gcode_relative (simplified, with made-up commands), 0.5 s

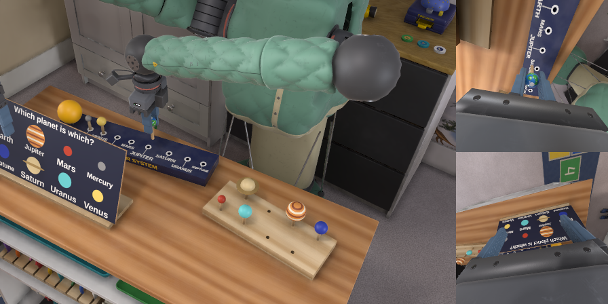R 816 -351 304, 0 0 -100, 0 -100 0, 110. L 513 -168 144, 0 1 -100, -99 -13 0, 24. Camera 1276 412 985, -65 -31 -70, -47 88 5

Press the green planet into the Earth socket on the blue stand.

T1 G91 G1 X0.4 Y-0.3 Z-0.2
T2 G91 G1 X-7.6 Y-105.4 Z-26.8 A0.0 B0.0 C0.0 S0.5
